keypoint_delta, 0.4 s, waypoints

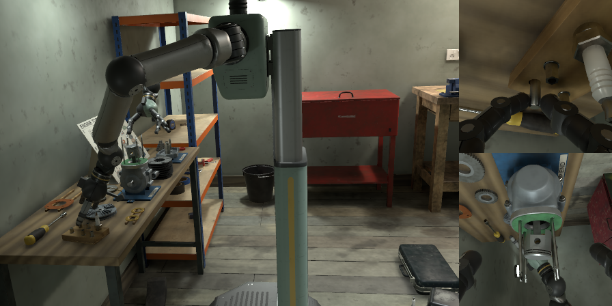R -379 368 1727, -9 70 -71, 99 0 -13, 100, tips 0 -60 145, 23 102 129, 0 58 147, -23 103 129. L -507 546 1258, -50 86 -7, 13 -1 -99, 8, tips 0 13 145, 23 -103 129, 0 -13 147, -23 -103 129. Base. Camera 596, -1 27 96, 100 5 0

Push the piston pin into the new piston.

R500500500495500500504500499t500500500i500500500m500500500r500500499 L500500500499501508501500491t500492496i500508507m500514493r500508507 B500500500
